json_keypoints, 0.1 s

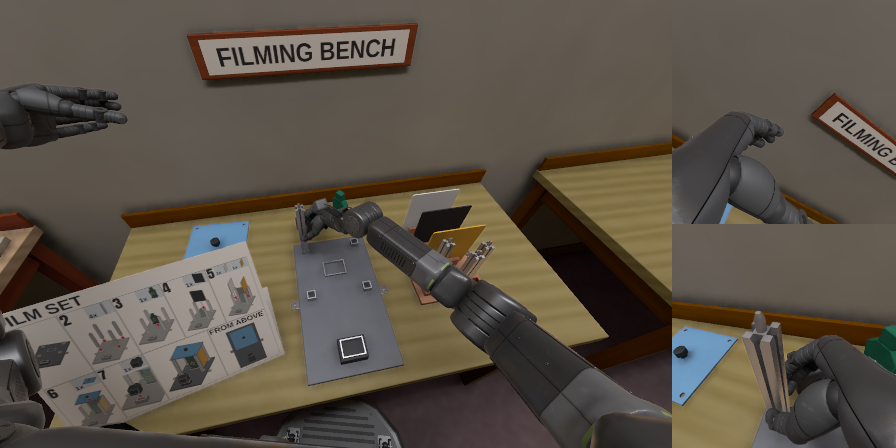R 543 132 103, -16 62 -77, 97 25 0, 22, tips 15 24 124, 24 61 125, 5 60 125, -10 43 56, -22 42 51. L 455 387 495, 59 -73 -34, -74 -66 12, 96, tips 15 12 123, 21 -106 124, 4 -106 125, -13 -107 122, -28 -104 102. Base. Head 4 49. Camera 70 9 690, 65 4 -76, 7 -100 0
{"right": {"points": [561.5, 57.2, 195.4, 522.5, 126.9, 103.5, 562.8, 137.2, 103.5], "thumb": [14.7, 23.8, 124.4], "index": [24.0, 60.6, 125.4], "middle": [5.1, 60.4, 125.0], "ring": [-9.9, 43.0, 55.8], "little": [-22.0, 42.0, 51.0]}, "left": {"points": [383.7, 474.8, 535.5, 411.9, 349.0, 501.8, 498.0, 425.4, 488.0], "thumb": [15.0, 12.0, 123.1], "index": [21.1, -105.6, 124.2], "middle": [3.9, -106.2, 125.3], "ring": [-12.6, -106.9, 121.5], "little": [-28.2, -104.4, 102.2]}, "base": [0.0, 0.0, 0.000], "head": [0.070, 0.854]}

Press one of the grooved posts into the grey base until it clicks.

{"right": {"points": [564.1, 36.8, 215.9, 514.0, 103.7, 123.9, 576.6, 119.6, 124.1], "thumb": [14.8, 14.2, 124.3], "index": [24.0, 76.0, 125.4], "middle": [5.6, 75.8, 125.0], "ring": [-9.9, 41.3, 61.6], "little": [-21.4, 40.3, 55.6]}, "left": {"points": [383.7, 474.7, 535.4, 412.0, 348.9, 501.7, 498.1, 425.4, 488.1]}, "base": [-0.1, -0.2, 0.000]}
